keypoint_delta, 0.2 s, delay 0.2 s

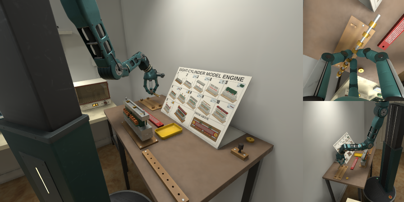R -20 292 904, 1 100 1, -87 1 -49, 14, tips 0 -13 153, 14 8 151, -14 8 151. Base. Camera 395, -3 37 93, 100 7 0

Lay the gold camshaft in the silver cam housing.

R488419417487501491512500505t500508497i495497498m503498499 B500500500
